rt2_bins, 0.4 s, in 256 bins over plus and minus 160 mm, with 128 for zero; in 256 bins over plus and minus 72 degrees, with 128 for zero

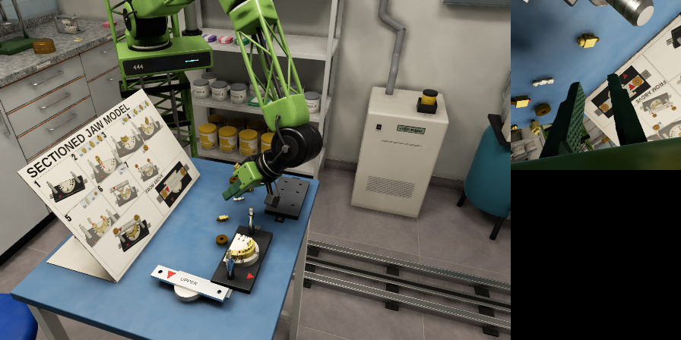R 896 75 929, -40 -55 -74, 45 -82 37, 28. Base. Camera 1601 -105 1513, -77 28 -57, 34 94 -1

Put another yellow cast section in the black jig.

0 130 130 121 130 140 154 186 128 128 128
